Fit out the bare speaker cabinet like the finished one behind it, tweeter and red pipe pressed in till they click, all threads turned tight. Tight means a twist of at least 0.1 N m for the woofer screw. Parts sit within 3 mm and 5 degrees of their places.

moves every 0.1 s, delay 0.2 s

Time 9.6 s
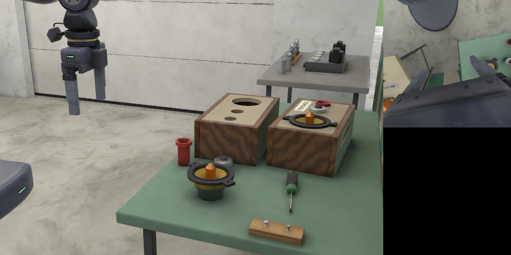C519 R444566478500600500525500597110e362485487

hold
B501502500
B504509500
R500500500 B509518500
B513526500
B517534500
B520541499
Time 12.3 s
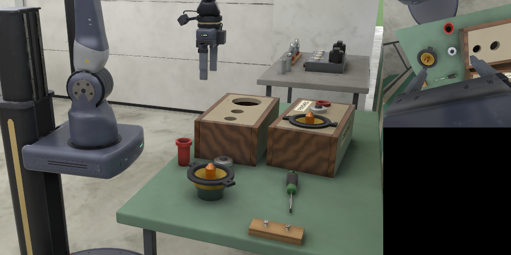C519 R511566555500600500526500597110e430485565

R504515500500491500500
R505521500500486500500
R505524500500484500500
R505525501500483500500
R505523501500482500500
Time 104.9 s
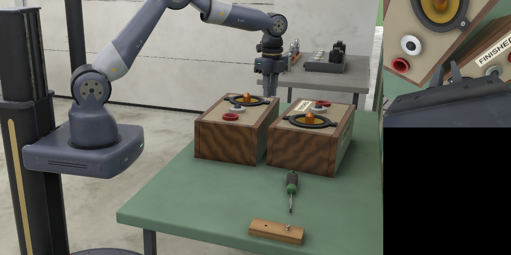C519 R564596601501600501579499561021e485510581

R495505451500482500500
R495505452500482500500
R495505454500482500500
R495506454499482500500
R495507455499482500500
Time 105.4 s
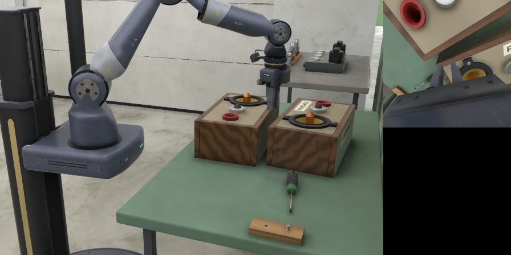C519 R561598574500600501554499584021e483506569

R496507455500482500500
R496508456500483500500
R496508456500483500500
R495509456500482500500
R495509456499482500500
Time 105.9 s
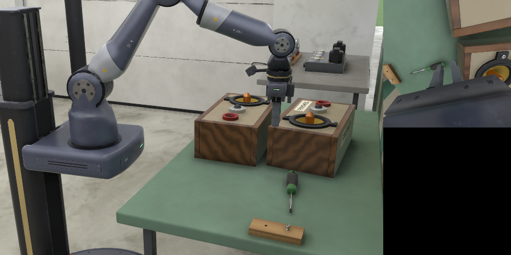C519 R560602549500600501523499597021e483507558

R496509456499482499500
R496510456500482499500
R495512455500482500500
R495512454499482500500
R495512454499482500500
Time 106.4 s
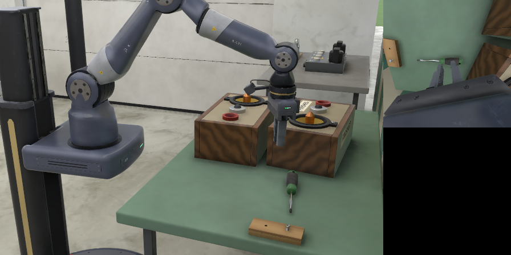C519 R558608525500600501488499599021e485511547

R496513453500482500500
R496514453500482500500
R495515452500482499500
R495516451499483499500
R495518451499484500500
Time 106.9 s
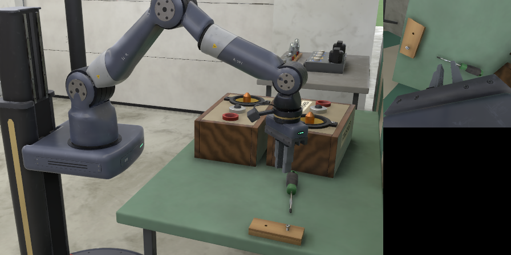C519 R556616499500600501455499589021e488519533

R496521454500485500500
R496523457500486500500
R496521468499489499500
R498518481499493499500
R499510492499496500500
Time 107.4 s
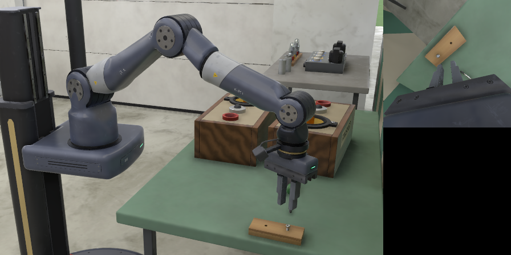C519 R554627473499600501431499572021e491535518

hold
hold
hold
hold
hold
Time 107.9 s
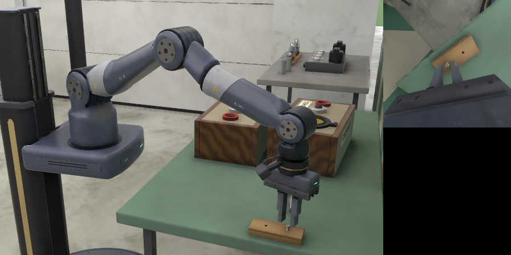C519 R553632468500600500426500567021e491540515

R500499502
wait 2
R499500500
hold
R499501500
R500502500
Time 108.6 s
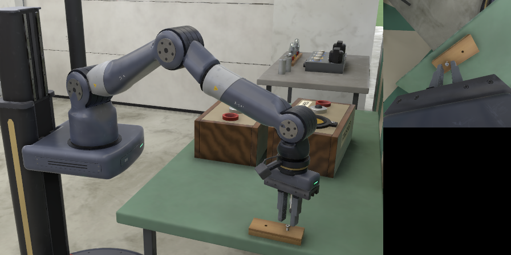C519 R554632468500600500426500567021e491540515

R500504500
R499505501
R499505501
R499504500
hold
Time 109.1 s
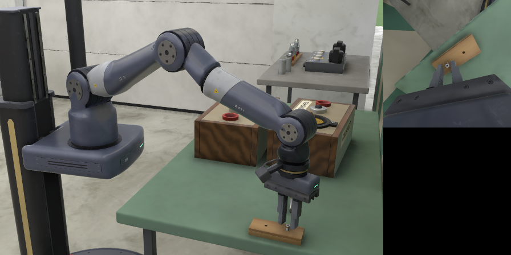C519 R554634468500600500426500567021e492541515

hold
hold
R500499501500500500480
hold
hold
hold
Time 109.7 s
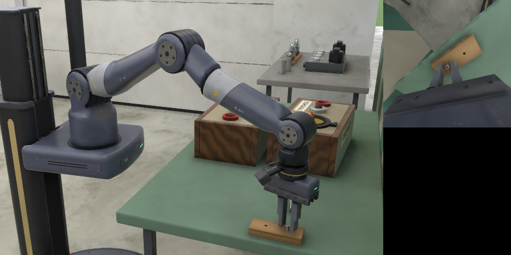C519 R554635468500600500426500567011e492542515

R499495502500499499500
R498484506500496499500
R497474516500491500500
R496472532500487500500
R494476545500485500500
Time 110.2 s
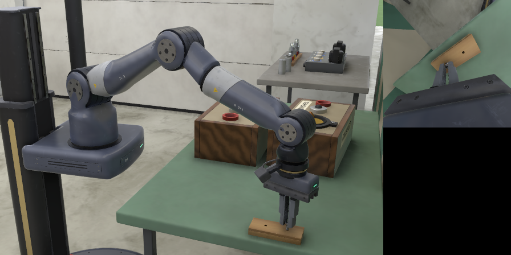C519 R554633469500600500424500565010e491539516

R493478550500484500500
R493480550500483501500
R493481550501482501500
R493483550501482500500
R493484549500482500500
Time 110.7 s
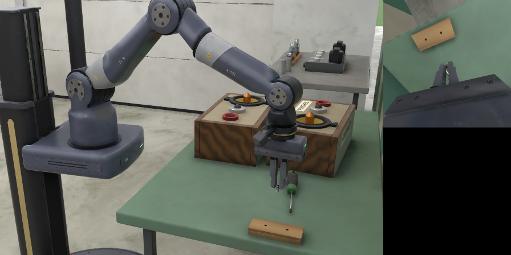C519 R551620492500600499409500541010e486519530

R493485548500482500500
R494486546501482500500
R494486546501482500500
R494487545500482500500
R494488545500482500500
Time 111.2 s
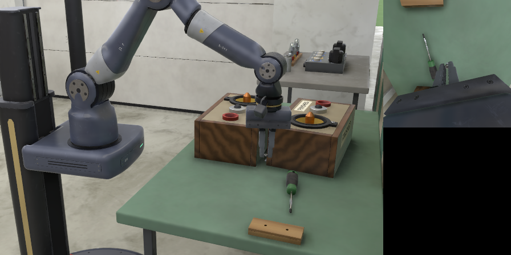C519 R548611519500600500400500506010e480507544

R494488545501482500500
R494488544501482500500
R494489544500481500500
R494489543500481500500
R494489543501482500500
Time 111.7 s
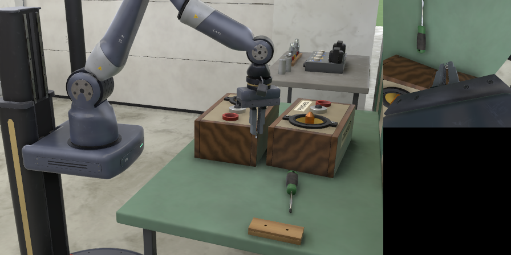C519 R545605544500600500404500472010e474500557

R494490544501482500500
R494491544500482500500
R494491544500482500500
R494491545501482500500
R494491546501482500500
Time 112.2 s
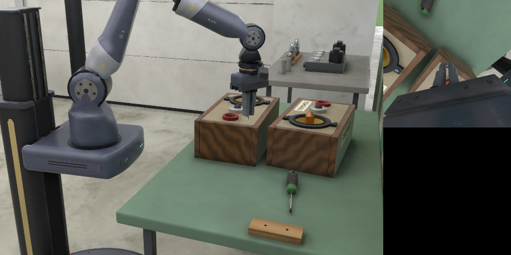C519 R541599569500600500420500440010e469496567

R494492546500482500500
R494492547500481500500
R493493548501481500500
R493494549501482500500
R493495550501482500500
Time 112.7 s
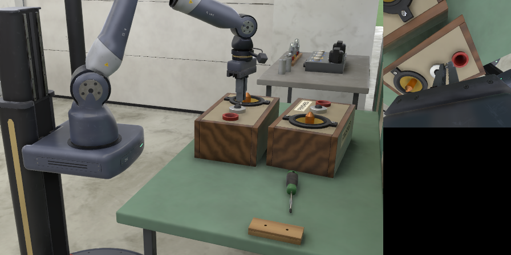C519 R538595595500600499446500416010e466495576

R493497552501482500500
R494499553500483500500
R494503553500484500500
R493510549501485500500
R494516541501486500500
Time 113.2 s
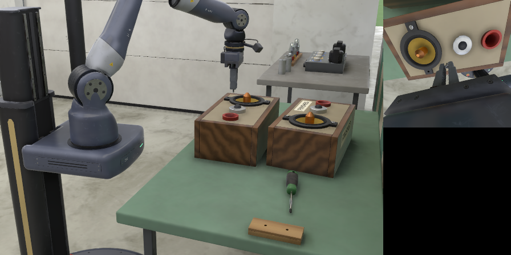C519 R535593624500600500478500402010e466498588

R497520525501490500500
R498518511501494500500
R499510503
R499502500500499500500
hold
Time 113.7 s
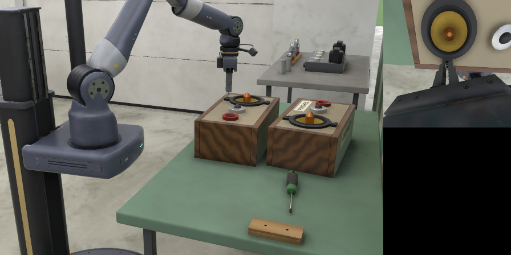C519 R533602642500600500500500400010e471505598

hold
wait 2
R499499498
R499499497
hold
hold
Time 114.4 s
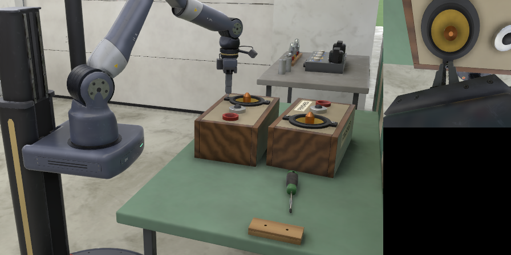C519 R532602642500600500501500400010e471505598

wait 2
R499500499
R499501498
hold
R500502499
R500504500
R499505500
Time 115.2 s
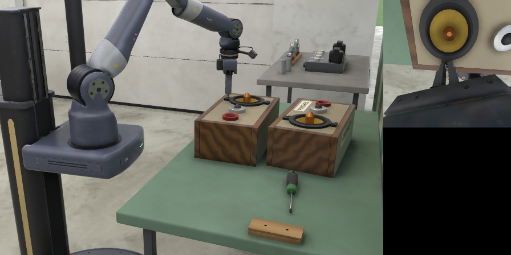C519 R532603641500600500501500400010e471504598

R499505499
R499505499
R499504499
hold
R499499499
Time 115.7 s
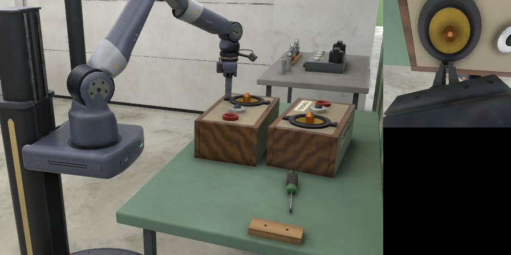C519 R532606642500600500501500400010e471505599

hold
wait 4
R500500498500506500500
R500500498500514500500
R500500498500531500500
R499500498500547500500
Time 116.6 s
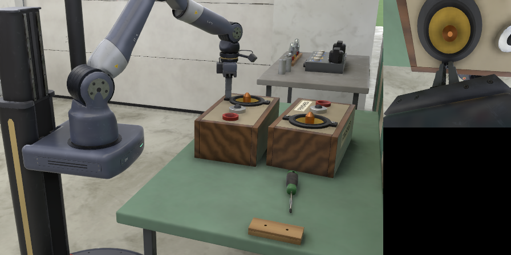C519 R532606642500600500497500400010e472505599

R499500498500554500500
R500500498499555500500
R500500498499554500500
R500500498500555500500
R500500498500555500500
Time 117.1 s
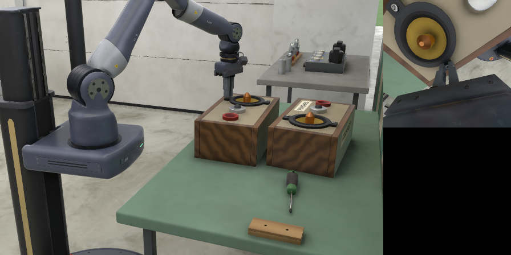C519 R532606642500600500425500433010e471505599

R500500498500555500500
R500500498500555500500
R500500498500555500500
R500500498500555501500
R500500498500555501500
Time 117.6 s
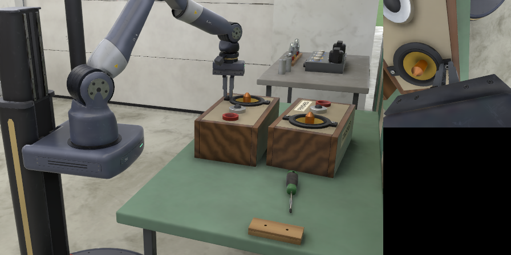C519 R532606642500600501405500530010e471505599

R500500498500554500500
R500500498500555500500
R500500498500555500500
R500500498500553500500
R500500498500540500500
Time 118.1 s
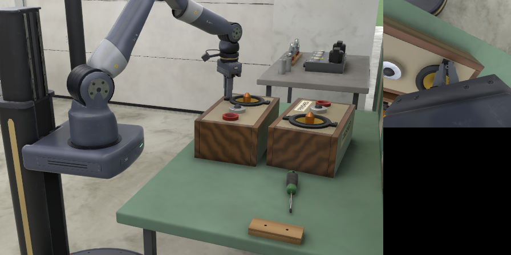C519 R532606642500600501477499597010e471505599

R500500498499526500500
R500500498499520500500
R500500498500519500500
R501500498500519500500
R501500498500521500500
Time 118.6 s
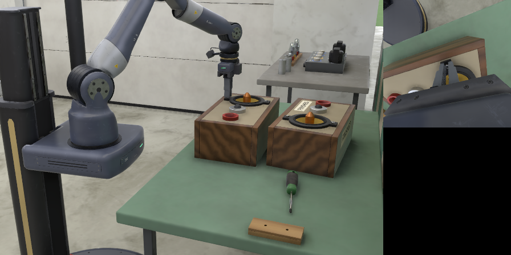C519 R532606642500600500542500591010e471505599

R501500497500533500500
R500500497500547500500
R500500497499553500500
R500500497499554500500
R500500497499555500500
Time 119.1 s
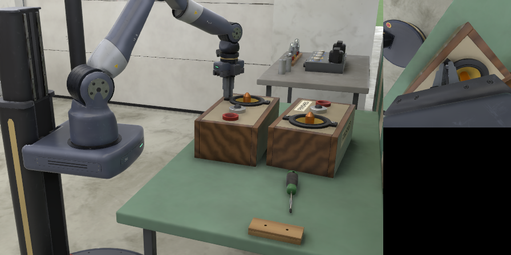C519 R532606642500600501585499553010e471505599

R500500497500555500500
R500500497500555500500
R500500497499551501500
R500500497499532501500
R500500497500511500500
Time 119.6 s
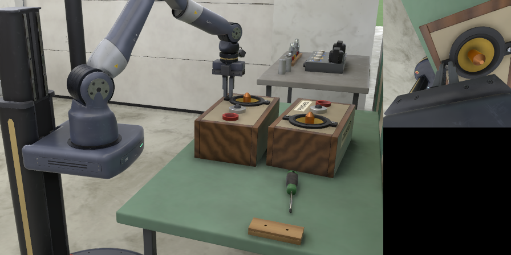C519 R532606642500600501589500455010e471505599

hold
hold
R499499499500500500500
hold
hold
hold
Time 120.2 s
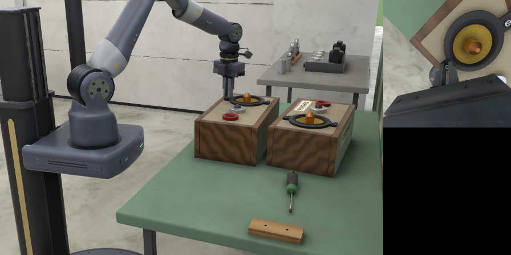C519 R532606642500600501573501432010e471505599

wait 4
R499499499500496500510
R499500498499477500507
R500500498499457500500
R500500499500447500500
R500499499500445499500
R499499499500445499500
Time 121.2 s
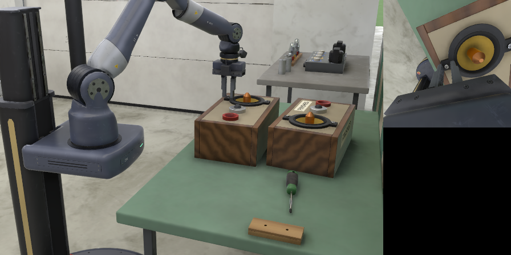C519 R532606642500600500595500469020e472506599

R499499500500445500500
R499499500500445500500
R499499499500444500500
R499499499500445500500
R500500499500445500500
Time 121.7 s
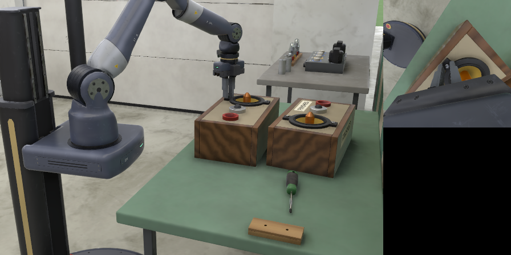C519 R532606642500600500574500567017e471505599

R500500499500445500500
R499499499500445500500
R499499499500446500500
R499499500500446500500
R499499500500445500500
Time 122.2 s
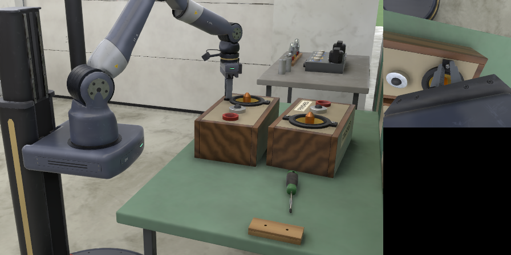C519 R532606641500600500479500598017e471505599

R499499499500445500500
R500499499500446500500
R500500499500446500500
R499500499500445500500
R499499499500445500500
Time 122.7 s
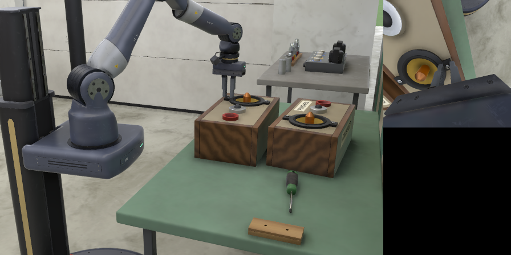C519 R533606642500600500405500531017e472506599

R499499500500445500500
R499499500500445499500
R499499499501446499500
R499499499501445500500
R500500499500445500500
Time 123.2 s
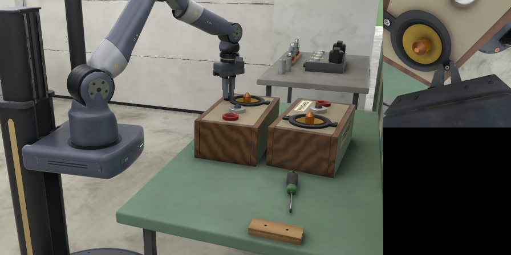C519 R532606642500600500425500433017e472506599

R500500499500445500500
R499499499500445500500
R499499499500449499500
R499499500500468499500
R499499500500489500500
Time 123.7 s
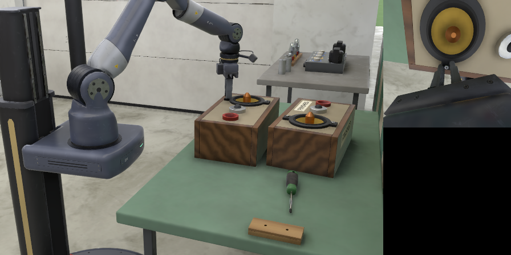C519 R532606641500600500519500402017e472506599

hold
R500499499
R500499499500501500484
hold
hold
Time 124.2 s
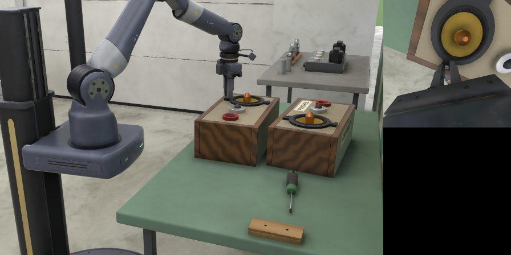C519 R533606642500600500538500407017e472506599

hold
R499499498500504500500
R499499498500523500500
R499499498500544500500
R500499498500553500500
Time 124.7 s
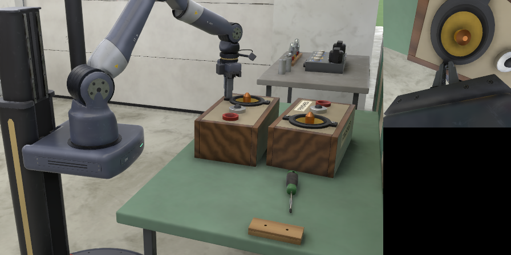C519 R532606642500600500530500405010e472506599

R500499498500554500500
R500499498500556500500
R500499498500556500500
R500499498500556500500
R500499498500556500500
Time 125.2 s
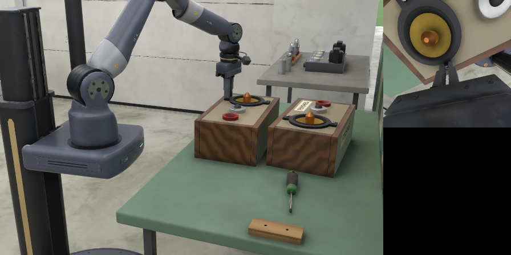C519 R532606642500600501437500422010e472505599

R500499498500555500500
R500499498500555500500
R500499498500556500500
R500499498500556501500
R500499499500556501500
